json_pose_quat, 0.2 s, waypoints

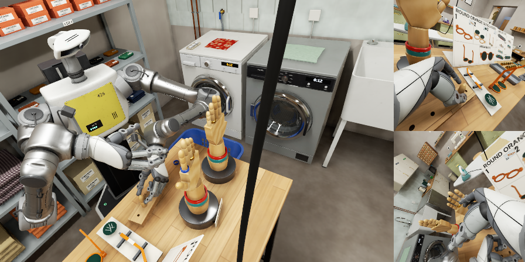R 658 -15 324, -10 95 -28, 95 0 -32, 104, tips 9 -10 133, 25 112 135, 7 113 135, -11 113 131. L 606 -83 72, 4 -79 -61, -100 -4 -1, 17, tips 15 -27 134, 16 -74 136, 7 -47 80, -11 -44 71. Base. Camera 1120 -190 728, -62 45 -65, 67 74 -12
{"right": {"position": [0.658, -0.015, 0.324], "rotation": [0.506, -0.629, -0.495, -0.321], "gripper": 0.104, "thumb": [0.009, -0.010, 0.133], "index": [0.025, 0.112, 0.135], "middle": [0.007, 0.113, 0.135], "ring": [-0.011, 0.113, 0.131]}, "left": {"position": [0.606, -0.083, 0.072], "rotation": [0.301, 0.645, -0.625, 0.321], "gripper": 0.017, "thumb": [0.015, -0.027, 0.134], "index": [0.016, -0.074, 0.136], "middle": [0.007, -0.047, 0.080], "ring": [-0.011, -0.044, 0.071]}, "base": [0.000, 0.000, 0.000]}

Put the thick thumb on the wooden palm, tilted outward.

{"right": {"rotation": [0.506, -0.628, -0.496, -0.321]}, "left": {"position": [0.606, -0.086, 0.067], "rotation": [0.300, 0.645, -0.625, 0.321], "gripper": 0.006, "thumb": [0.016, -0.037, 0.134], "index": [0.016, -0.067, 0.136]}}
